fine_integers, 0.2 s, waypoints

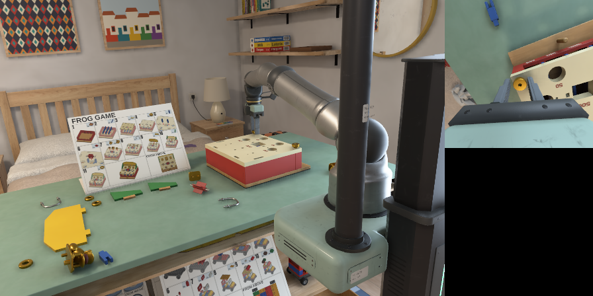R 747 -150 117, 0 0 -100, -97 23 0, 36. Base. Camera -510 645 502, 86 -43 -29, -46 -88 -7
74664,-14983,11706,19533,-24590,-8,3645,0,0,0

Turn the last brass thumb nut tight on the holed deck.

74565,-14997,11706,24649,-19457,-3,3645,1,7,1
